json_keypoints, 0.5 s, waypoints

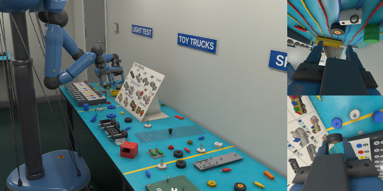R 352 -216 160, 25 0 -97, -95 22 -24, 42. L 571 146 69, -12 -73 -67, 99 -16 0, 67. Base. Camera -218 -1925 668, 42 86 -31, 90 -43 1
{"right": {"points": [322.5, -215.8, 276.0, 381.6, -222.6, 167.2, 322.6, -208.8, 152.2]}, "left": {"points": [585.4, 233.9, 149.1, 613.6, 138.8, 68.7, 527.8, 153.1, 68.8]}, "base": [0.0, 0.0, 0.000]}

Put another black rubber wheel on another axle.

{"right": {"points": [322.3, -215.9, 276.0, 376.8, -221.5, 166.0, 327.0, -209.9, 153.4]}, "left": {"points": [586.2, 232.0, 110.0, 609.1, 137.6, 29.6, 533.2, 150.6, 29.6]}}
